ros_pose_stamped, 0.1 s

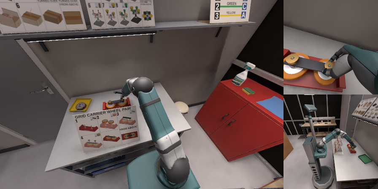R 711 164 89, -1 37 -93, 94 -30 -13, 16, tips 22 25 124, 16 68 126, 7 45 63. Base. Camera 19 151 792, 69 -20 -69, -28 -96 0
pose: {position: {x: 0.7105, y: 0.1640, z: 0.0885}, orientation: {x: -0.801, y: -0.569, z: -0.103, w: 0.157}}
gripper: {position: 0.0160}
thumb: {thumb_x: 0.0218, thumb_y: 0.0255, thumb_z: 0.1243}
index: {index_x: 0.0157, index_y: 0.0677, index_z: 0.1258}
middle: {middle_x: 0.0066, middle_y: 0.0452, middle_z: 0.0628}
base: {forward: 0.0000, left: 0.0000, turn_left: 0.000}

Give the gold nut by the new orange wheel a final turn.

pose: {position: {x: 0.7105, y: 0.1620, z: 0.0888}, orientation: {x: -0.801, y: -0.568, z: -0.101, w: 0.157}}
gripper: {position: 0.0204}
thumb: {thumb_x: 0.0208, thumb_y: 0.0214, thumb_z: 0.1243}
index: {index_x: 0.0157, index_y: 0.0707, index_z: 0.1258}
middle: {middle_x: 0.0066, middle_y: 0.0445, middle_z: 0.0624}
base: {forward: 0.0000, left: 0.0000, turn_left: -0.001}
